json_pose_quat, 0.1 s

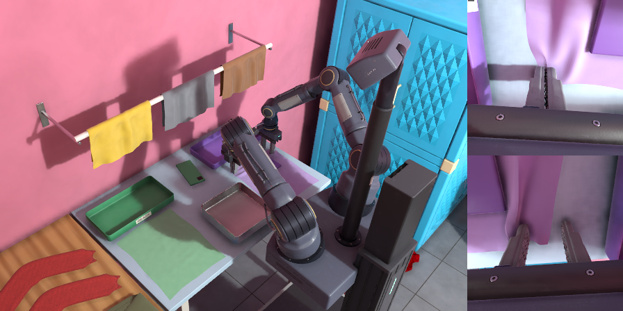R 564 -249 15, 0 0 -100, 100 2 0, 38. L 566 -43 13, 1 -1 -100, -100 -2 -1, 1. Base. Camera -486 996 1351, 54 -53 -65, -69 -72 2
{"right": {"position": [0.564, -0.249, 0.015], "rotation": [0.000, -0.701, -0.713, 0.001], "gripper": 0.038}, "left": {"position": [0.566, -0.043, 0.013], "rotation": [0.001, 0.713, -0.702, 0.005], "gripper": 0.001}, "base": [0.000, 0.000, 0.000]}

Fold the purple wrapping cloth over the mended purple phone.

{"right": {"position": [0.562, -0.249, 0.014]}, "left": {"position": [0.565, -0.042, 0.009], "rotation": [0.001, 0.713, -0.701, 0.002], "gripper": 0.000}}
